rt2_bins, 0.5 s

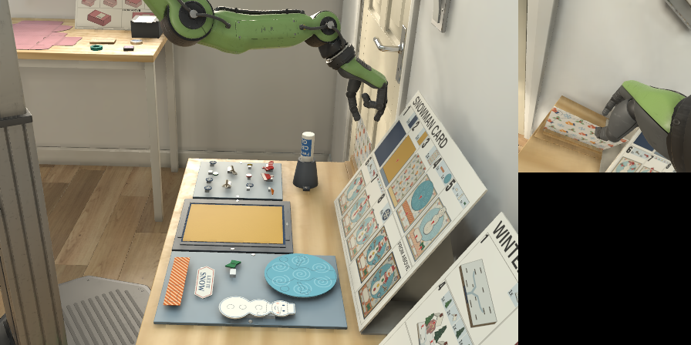R 592 -449 165, 4 -5 -100, 77 -64 6, 16, tips 15 25 125, 15 69 126, 6 43 74, -10 40 66. Base. Camera -281 -1384 645, 48 76 -45, 85 -53 2

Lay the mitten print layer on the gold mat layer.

0 127 128 105 130 127 131 213 128 128 128 128 128 128 128 128 128 128 128 128 128 128 128
